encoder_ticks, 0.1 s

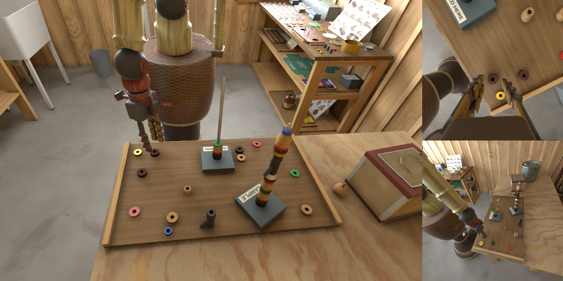R joints -4 21 27 110 12 21 -87, 503 56 76, 1 7 -100, 98 -17 -1, 46. Torso joints 266. Camera 1018 332 622, -72 -10 -69, -18 98 4
2000,2289,2355,3301,2180,2288,1063,46,266

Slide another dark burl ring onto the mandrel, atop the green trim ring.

2004,2305,2367,3292,2189,2271,1049,46,266
